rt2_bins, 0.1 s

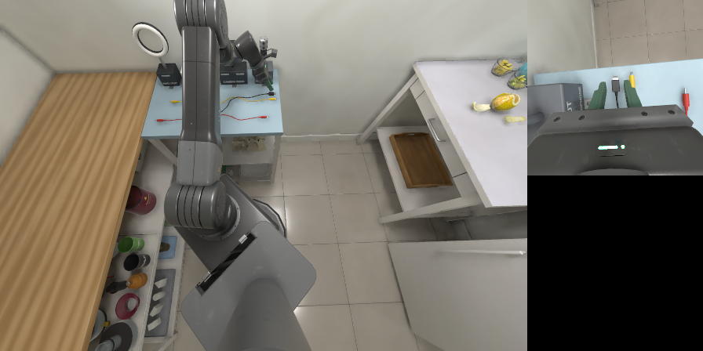R 387 -620 60, -32 -34 -88, -72 69 0, 32. Base. Camera -129 -44 720, 27 -27 -93, -71 -70 0

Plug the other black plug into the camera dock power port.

0 128 128 120 128 128 128 181 128 128 128
